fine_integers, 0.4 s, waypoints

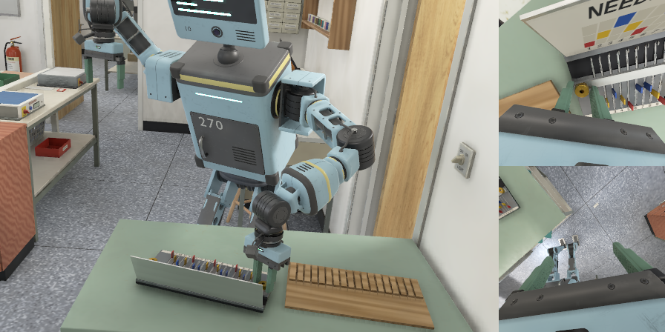R 365 -293 1171, 0 0 -100, 0 -100 0, 110. L 559 366 788, 0 0 -100, -29 -96 0, 31. Base. Camera 1507 713 1477, -86 -37 -35, -42 90 8
36453,-29278,117083,-31411,0,-49,11000,55855,36595,78831,-31074,4565,-47,3087,0,0,0

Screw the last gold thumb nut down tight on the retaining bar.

36458,-29274,117064,-31411,0,-39,11000,55826,36657,78807,-29750,-10031,-54,3087,1,-1,0
